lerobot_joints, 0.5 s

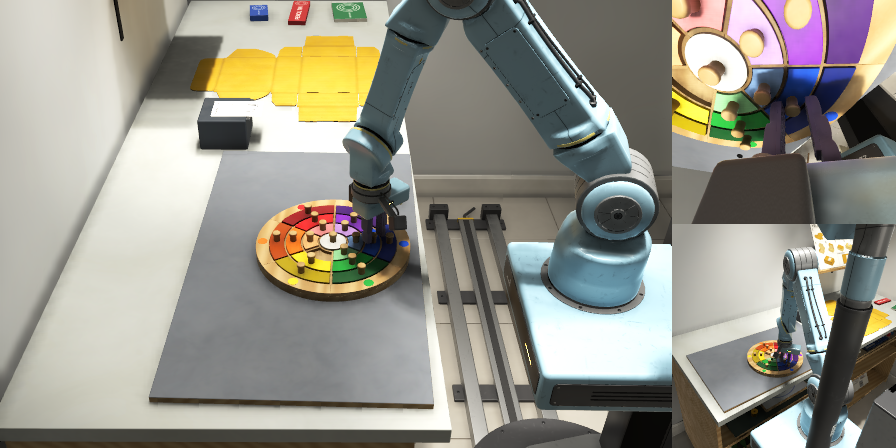R joints 12 35 -9 129 12 20 8, 428 -126 54, 0 0 -100, -76 -66 0, 21. Torso joints 520. Base. Camera 468 958 859, 2 -81 -58, -100 -2 0
{"j1.pos": 11.8, "j2.pos": 34.6, "j3.pos": -8.9, "j4.pos": 129.2, "j5.pos": 12.5, "j6.pos": 20.0, "j7.pos": 8.1, "grip.pos": 29, "t1.pos": 520.1, "forward.pos": 0.0, "left.pos": 0.0, "turn_left.pos": 0.0}

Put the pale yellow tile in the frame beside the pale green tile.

{"j1.pos": 16.4, "j2.pos": 29.2, "j3.pos": -9.1, "j4.pos": 128.3, "j5.pos": 4.7, "j6.pos": 26.8, "j7.pos": -1.8, "grip.pos": 29, "t1.pos": 520.0, "forward.pos": 0.0, "left.pos": -0.1, "turn_left.pos": 0.0}
